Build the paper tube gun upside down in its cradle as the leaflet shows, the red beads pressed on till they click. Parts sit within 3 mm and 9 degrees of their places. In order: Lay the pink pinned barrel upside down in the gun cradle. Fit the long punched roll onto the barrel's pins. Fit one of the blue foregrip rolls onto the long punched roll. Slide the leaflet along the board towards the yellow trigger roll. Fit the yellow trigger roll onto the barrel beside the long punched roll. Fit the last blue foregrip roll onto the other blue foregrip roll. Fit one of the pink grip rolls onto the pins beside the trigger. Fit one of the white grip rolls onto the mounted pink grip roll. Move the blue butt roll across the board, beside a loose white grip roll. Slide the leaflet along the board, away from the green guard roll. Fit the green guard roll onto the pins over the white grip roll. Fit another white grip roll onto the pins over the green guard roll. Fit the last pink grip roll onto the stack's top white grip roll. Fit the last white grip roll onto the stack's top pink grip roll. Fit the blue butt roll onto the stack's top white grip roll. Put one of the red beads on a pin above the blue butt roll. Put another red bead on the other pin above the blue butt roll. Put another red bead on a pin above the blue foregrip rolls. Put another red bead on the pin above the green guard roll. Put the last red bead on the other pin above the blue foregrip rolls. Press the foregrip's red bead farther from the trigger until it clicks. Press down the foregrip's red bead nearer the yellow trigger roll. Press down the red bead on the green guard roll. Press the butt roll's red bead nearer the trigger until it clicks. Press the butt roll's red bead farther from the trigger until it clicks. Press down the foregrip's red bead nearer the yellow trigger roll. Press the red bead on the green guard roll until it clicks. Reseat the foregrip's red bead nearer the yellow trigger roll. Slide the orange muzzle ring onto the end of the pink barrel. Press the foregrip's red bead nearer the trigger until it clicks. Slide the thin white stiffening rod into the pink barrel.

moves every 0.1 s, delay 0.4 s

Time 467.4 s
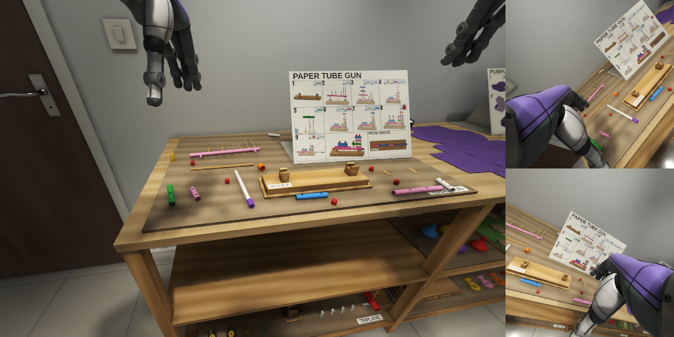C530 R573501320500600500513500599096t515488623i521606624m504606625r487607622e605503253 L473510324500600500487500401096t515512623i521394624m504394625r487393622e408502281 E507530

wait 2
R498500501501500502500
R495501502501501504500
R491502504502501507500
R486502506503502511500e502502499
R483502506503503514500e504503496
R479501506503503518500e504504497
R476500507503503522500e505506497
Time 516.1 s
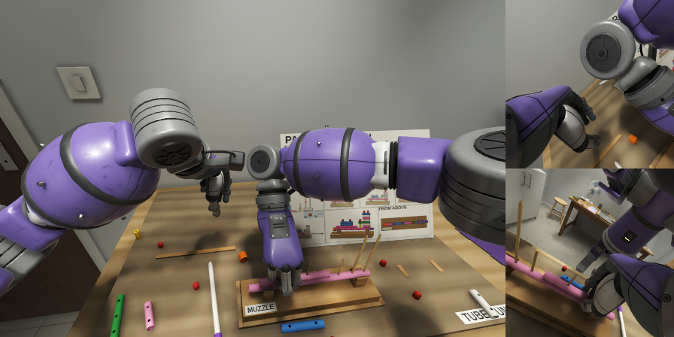C530 R515593305504600495508494400011t515532624i524558626m506559625r489543556e563528290 L482567329500600500487500401027t515474624i523432626m506432625r490460566e414556292 E507530

Rt500494500i500508499r500499505
Rt500497500r501499505
Rr501499505
R500493500r500499505 L502502507501501500500e497497500
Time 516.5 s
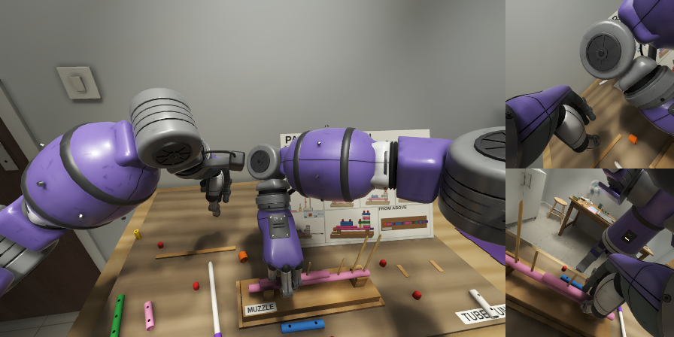C530 R515593305504600495508494400016t515530624i524561626m506562625r489543556e563528290 L482567329500600500487500401027t515474624i523432626m506432625r490460566e414556292 E507530

R500480500500501501500r500499504 L504505519504504499500e494493499
R501469498500506501500 L507508532506506499500e495497499
R503463496500515501500 L509511542509509498500e502505499
R505463494500522502500 L512513550510510498500e506513499
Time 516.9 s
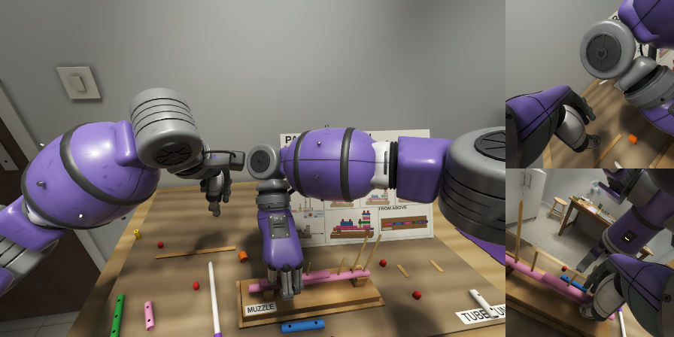C530 R515593305504600495508494400027t515526624i524568625m506568625r490541563e563528290 L482567330500600500487500401027t515474624i523432626m506432625r490460566e414556292 E507530

R506467492501526502500 L512515555511511497500
R506474491501527502500e534482482 L513516557512511496500
R505479491501528502500 L512516559512511496500
R505486491501528502500 L512515557512511495500
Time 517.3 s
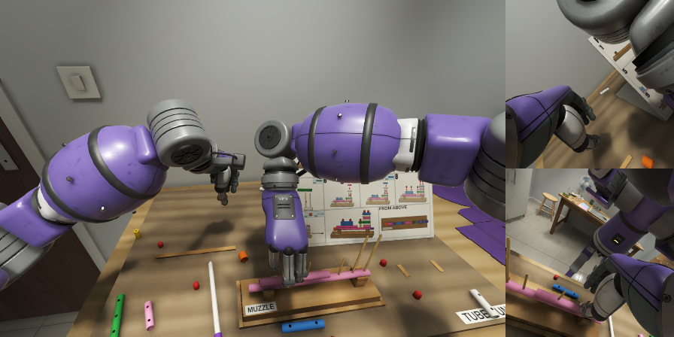C530 R516580304502600495494495400027t515526624i524568625m506568625r490540566e567522288 L485571344502600509477509403027t515474624i523432626m506432625r490460566e413555292 E507530

R505493491502529502500 L511514555511511495500
R506503491502528502500e532497478 L510514549510510495500
R505512491502528502500e530498477 L509511542509508496500
R505523491502528501500 L507509534507506496500
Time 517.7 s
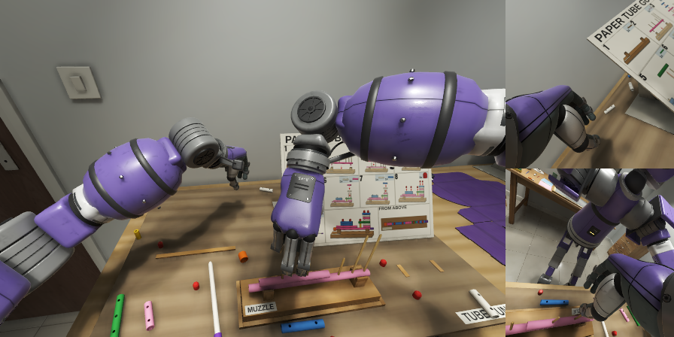C530 R518569301497600497457496410027t515526624i524568625m506568625r490540566e580515282 L490577368509597523463525410027t515474624i523432626m506432625r490460566e418560293 E507530

R505533491503528501500 L505507527506505497500
R505538492503527501500 L504505519504504498500
R504539492503525501500e517507484 L502503509
R503536492502522500500e513502487 L500500502501500499500
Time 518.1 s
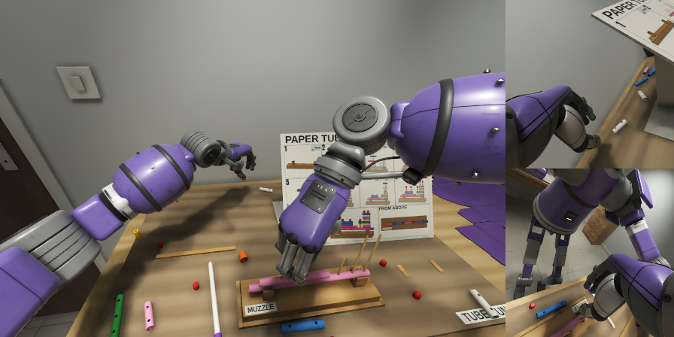C530 R520572297495600502425497434027t515526624i524568625m506568625r490540566e594513273 L495582387519593533454537420027t515474624i523432626m506432625r490460566e426562295 E507530

R502531493502519500500e509503491
R502525495502516500500e507508494 L500500500
R502521496501513500500e507510495
R501514497501509500500e504508497
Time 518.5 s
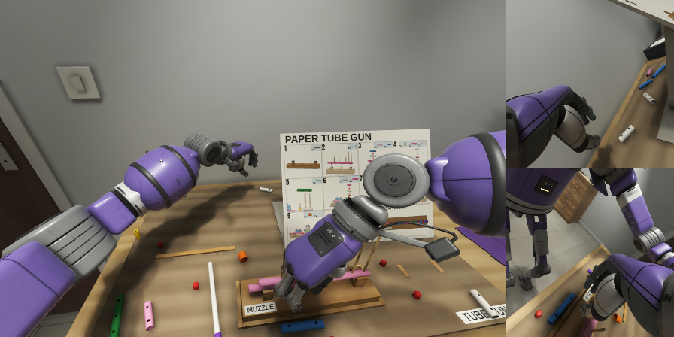C530 R521587294496600507406499466027t515526624i524568625m506568625r490540566e603517265 L496583393522591535451542423027t515474624i523432626m506432625r490460566e431561297 E507530

Re503505498
hold
hold
hold
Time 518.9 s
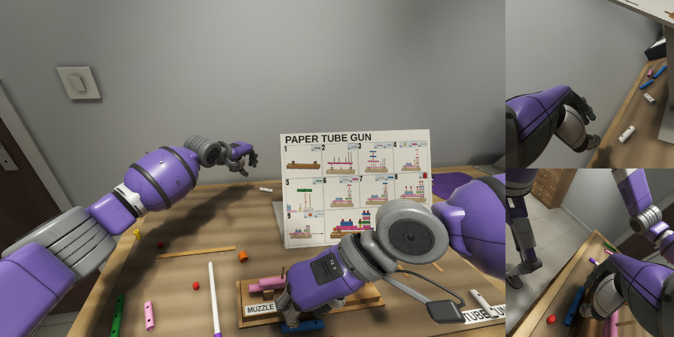C530 R522597292498600509401500487027t515526624i524568625m506568625r490540566e606519262 L496583393523591536452542423027t515474624i523432626m506432625r490460566e431561297 E507530

hold
hold
Rt500496501i499506502m499497498
Rt500484502i497518503m499484486
